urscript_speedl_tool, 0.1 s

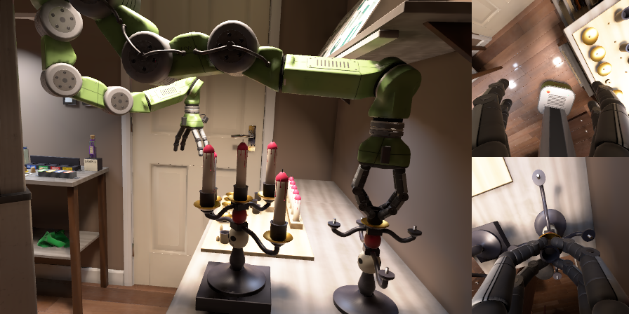R 291 204 628, -1 100 -1, 94 0 -35, 3, tips 18 -11 146, 18 9 145, -18 9 145, -18 -10 146. L -173 206 1310, 0 100 0, 77 0 -64, 126, tips 18 74 147, 18 -74 147, -18 -74 147, -18 74 147. Base. Camera 1217, 1 17 99, 100 -4 0

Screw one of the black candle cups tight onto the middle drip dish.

speedl(in_tool([-0.002, 0.003, 0.002, 0.00, 0.00, 2.10]), a=5) # right
rq_move(255) # right
set_thumb([0.000, 0.000, 0.000]) # right
set_index([0.000, 0.000, 0.000]) # right
set_middle([0.000, 0.000, 0.000]) # right
set_ring([0.000, 0.000, 0.000]) # right
speedl(in_tool([0.000, 0.000, 0.000, 0.00, 0.00, 0.00]), a=5) # left
rq_move(0) # left
set_thumb([0.000, 0.000, 0.000]) # left
set_index([0.000, 0.000, 0.000]) # left
set_middle([0.000, 0.000, 0.000]) # left
set_ring([0.000, 0.000, 0.000]) # left
set_base([0.000, 0.000, 0.00])
